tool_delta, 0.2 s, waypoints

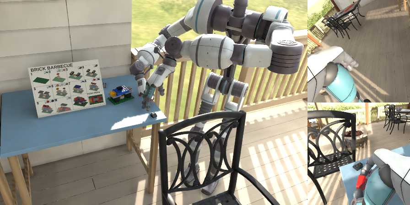R 55 985 1485, 56 81 -17, -24 -4 -97, 14, tips 25 34 133, 26 80 135, 9 56 78. L 47 677 1041, 0 100 0, 54 0 84, 119, tips 21 14 152, 30 -130 154, 6 -130 154. Base. Camera 1803, 4 56 83, 100 -7 0

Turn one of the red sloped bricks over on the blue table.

R485523487500474495486t500504498i501492497m500500500 L500500499500500500500m500500500 B500500500
